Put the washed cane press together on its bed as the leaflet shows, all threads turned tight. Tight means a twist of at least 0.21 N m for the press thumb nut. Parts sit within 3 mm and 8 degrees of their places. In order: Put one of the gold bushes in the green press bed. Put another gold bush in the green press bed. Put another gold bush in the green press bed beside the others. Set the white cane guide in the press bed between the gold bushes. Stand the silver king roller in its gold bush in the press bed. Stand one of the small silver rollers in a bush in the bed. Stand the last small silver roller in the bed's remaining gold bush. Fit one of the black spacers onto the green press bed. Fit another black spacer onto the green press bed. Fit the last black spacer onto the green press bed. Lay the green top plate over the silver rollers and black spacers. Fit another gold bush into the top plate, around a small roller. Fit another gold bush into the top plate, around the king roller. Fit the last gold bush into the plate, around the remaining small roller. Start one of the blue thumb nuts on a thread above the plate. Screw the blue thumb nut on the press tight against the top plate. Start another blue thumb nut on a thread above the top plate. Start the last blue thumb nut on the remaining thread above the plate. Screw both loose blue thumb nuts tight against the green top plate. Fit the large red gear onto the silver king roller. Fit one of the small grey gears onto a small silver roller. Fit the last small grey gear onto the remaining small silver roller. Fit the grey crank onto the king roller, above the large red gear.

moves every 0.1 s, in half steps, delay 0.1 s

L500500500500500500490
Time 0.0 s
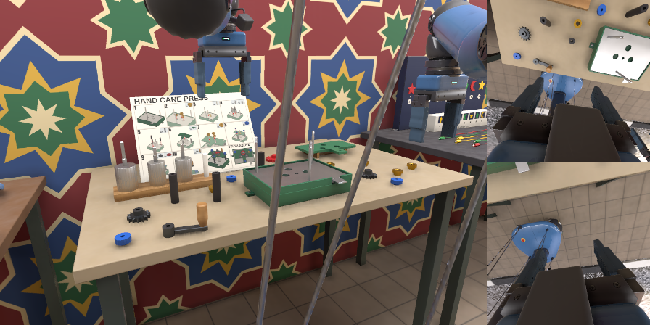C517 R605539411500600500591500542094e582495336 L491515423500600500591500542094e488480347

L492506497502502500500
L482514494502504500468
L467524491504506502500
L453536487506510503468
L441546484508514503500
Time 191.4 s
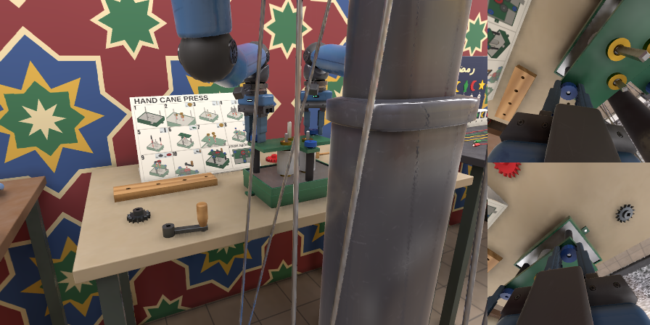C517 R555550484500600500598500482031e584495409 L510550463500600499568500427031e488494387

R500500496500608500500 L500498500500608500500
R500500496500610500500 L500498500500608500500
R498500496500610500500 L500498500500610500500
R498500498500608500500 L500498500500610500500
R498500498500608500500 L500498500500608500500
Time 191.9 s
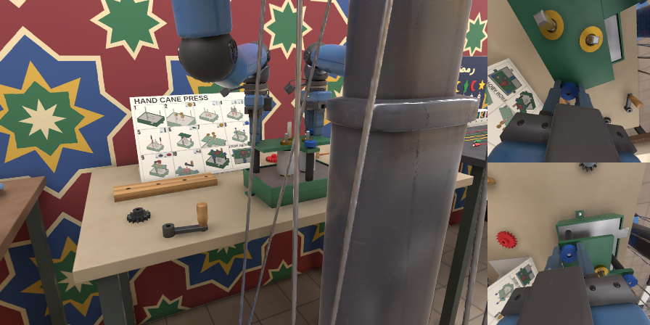C517 R556550484500600500535500406031e584495409 L510550463499600500472500404031e488494387

R498500498500608500500 L500498500500608500500
R498500498500608500500 L500498500500610500500
R498500498500608500500 L500498500500610500500
R498500500500602500511 L500498500500600500510
R498500500500562500500 L500498500500560500500
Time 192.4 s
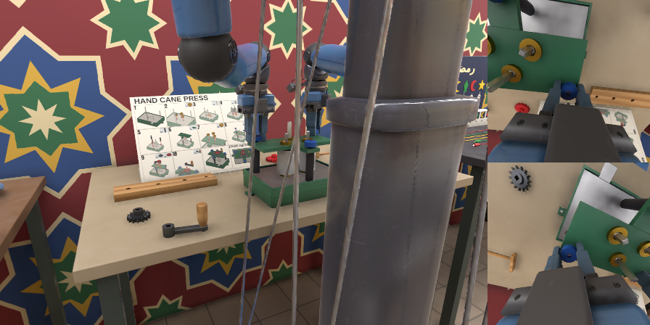C517 R556550483500600500438500422031e584495409 L510550463499600500403499475031e488494386

hold
R500500500500498500500 L500498500500500500500
R500500500500488500500 L500498500500488500500
R500500500500452500500 L498500498500452500500
R500500500500414500500 L498500498500414500500
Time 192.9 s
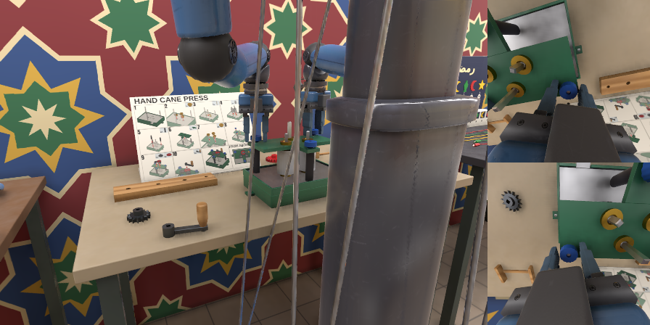C517 R555550483500600500421500439042e584495409 L510550463499600501400500498041e488494386

R500498500500398500500 L500500500500396500500
R500498498500394502500 L500500500500394500500
R500500498500392502500 L500500500500394500500
R500500500500394500500 L500498498500394500500
R500500500500394500500 L500498498500394500500
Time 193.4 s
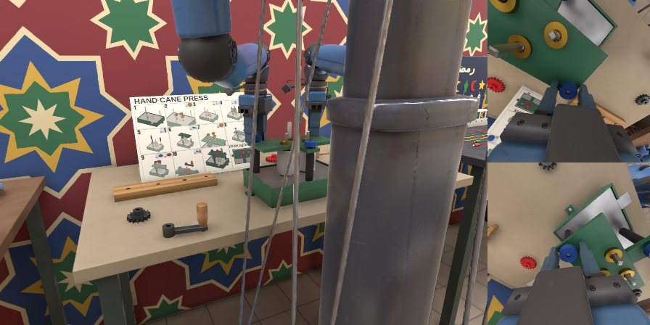C517 R555550483499600500502500400042e584495408 L510550463499600500441500419041e488494386

R500500500500394500500 L500500500500394500500
R500500500500394500500 L500500500500394500500
R500498500500394500500 L500500500500394500500
R500498500500394500500 L500500500500394500500
R500500500500394500500 L500500500500394500500
